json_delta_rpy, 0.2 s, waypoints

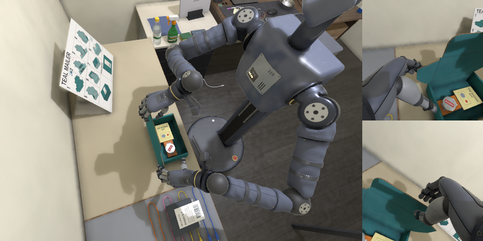R 567 -38 1098, 23 -2 -97, 97 -8 23, 29, tips 15 25 124, 21 68 126, 4 69 125, -12 70 122, -28 71 109. L 554 143 988, -5 -64 -76, -100 8 0, 93, tips 15 7 124, 21 -101 125, 4 -101 125, -12 -101 122, -27 -101 104. Base. Camera 669 267 1747, -28 -35 -90, -90 42 12

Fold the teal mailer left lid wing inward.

{"right": {"position": {"x": 2.0, "y": 10.1, "z": -15.1}, "rotation": {"roll": 0.2, "pitch": -0.1, "yaw": 0.1}, "grip": 0.22, "thumb": {"thumb_x": 0.0, "thumb_y": 5.0, "thumb_z": 0.0}, "index": {"index_x": 0.0, "index_y": -6.0, "index_z": 0.0}, "middle": {"middle_x": 0.0, "middle_y": -5.0, "middle_z": 0.0}, "ring": {"ring_x": 0.0, "ring_y": -5.0, "ring_z": 0.0}, "little": {"little_x": 0.0, "little_y": -5.0, "little_z": 0.0}}, "left": {"position": {"x": -0.1, "y": -0.5, "z": 0.6}, "thumb": {"thumb_x": 0.1, "thumb_y": 0.0, "thumb_z": 0.1}, "index": {"index_x": -0.1, "index_y": 0.1, "index_z": 0.0}, "middle": {"middle_x": 0.0, "middle_y": -0.2, "middle_z": 0.0}, "ring": {"ring_x": 0.0, "ring_y": -0.2, "ring_z": 0.0}, "little": {"little_x": 0.0, "little_y": -0.2, "little_z": -0.1}}, "base": {"forward": 0.1, "left": 0.0, "turn_left": 0.0}}
